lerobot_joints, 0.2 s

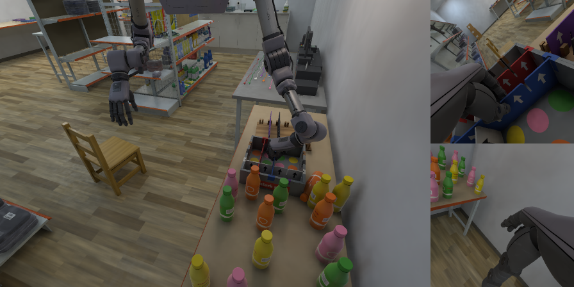R joints -42 12 135 10 -52 8, 266 -275 1066, 4 11 -99, 100 4 5, 96, tips 15 -12 123, 26 105 124, 5 106 125, -16 106 122, -40 102 103. L joints 12 18 51 52 -92 -137, 310 335 853, 0 -10 -99, 45 89 -9, 0, tips 15 -39 124, 21 -53 125, 5 -51 125, -12 -43 56, -28 -40 51. Torso joints 719. Base. Camera 1009 70 1496, -78 -1 -62, 1 100 -2
{"right_j1.pos": -41.9, "right_j2.pos": 11.7, "right_j3.pos": 135.0, "right_j4.pos": 9.9, "right_j5.pos": -52.3, "right_j6.pos": 7.5, "right_grip.pos": 100, "right_thumb_x.pos": 15.0, "right_thumb_y.pos": -12.0, "right_thumb_z.pos": 123.1, "right_index_x.pos": 25.9, "right_index_y.pos": 105.4, "right_index_z.pos": 124.4, "right_middle_x.pos": 5.0, "right_middle_y.pos": 106.3, "right_middle_z.pos": 125.3, "right_ring_x.pos": -16.1, "right_ring_y.pos": 106.2, "right_ring_z.pos": 121.7, "right_little_x.pos": -39.7, "right_little_y.pos": 102.0, "right_little_z.pos": 103.2, "left_j1.pos": 11.7, "left_j2.pos": 17.6, "left_j3.pos": 51.3, "left_j4.pos": 52.4, "left_j5.pos": -92.3, "left_j6.pos": -136.6, "left_grip.pos": 0, "left_thumb_x.pos": 15.5, "left_thumb_y.pos": -38.5, "left_thumb_z.pos": 123.5, "left_index_x.pos": 20.9, "left_index_y.pos": -53.0, "left_index_z.pos": 125.1, "left_middle_x.pos": 5.0, "left_middle_y.pos": -50.9, "left_middle_z.pos": 125.3, "left_ring_x.pos": -11.8, "left_ring_y.pos": -42.9, "left_ring_z.pos": 55.7, "left_little_x.pos": -27.7, "left_little_y.pos": -39.9, "left_little_z.pos": 51.0, "t1.pos": 719.3, "forward.pos": 0.0, "left.pos": 0.0, "turn_left.pos": 0.0}

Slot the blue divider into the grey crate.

{"right_j1.pos": -41.9, "right_j2.pos": 11.7, "right_j3.pos": 135.0, "right_j4.pos": 9.9, "right_j5.pos": -52.4, "right_j6.pos": 7.5, "right_grip.pos": 100, "right_thumb_x.pos": 15.0, "right_thumb_y.pos": -12.0, "right_thumb_z.pos": 123.1, "right_index_x.pos": 25.9, "right_index_y.pos": 105.4, "right_index_z.pos": 124.4, "right_middle_x.pos": 5.0, "right_middle_y.pos": 106.3, "right_middle_z.pos": 125.3, "right_ring_x.pos": -16.1, "right_ring_y.pos": 106.2, "right_ring_z.pos": 121.8, "right_little_x.pos": -39.7, "right_little_y.pos": 102.0, "right_little_z.pos": 103.2, "left_j1.pos": 11.5, "left_j2.pos": 17.7, "left_j3.pos": 51.8, "left_j4.pos": 52.5, "left_j5.pos": -92.4, "left_j6.pos": -136.3, "left_grip.pos": 0, "left_thumb_x.pos": 15.3, "left_thumb_y.pos": -38.5, "left_thumb_z.pos": 123.1, "left_index_x.pos": 20.9, "left_index_y.pos": -53.4, "left_index_z.pos": 124.7, "left_middle_x.pos": 5.0, "left_middle_y.pos": -51.4, "left_middle_z.pos": 124.9, "left_ring_x.pos": -11.7, "left_ring_y.pos": -43.0, "left_ring_z.pos": 55.7, "left_little_x.pos": -27.5, "left_little_y.pos": -40.0, "left_little_z.pos": 50.9, "t1.pos": 719.3, "forward.pos": -0.2, "left.pos": 0.1, "turn_left.pos": 0.0}
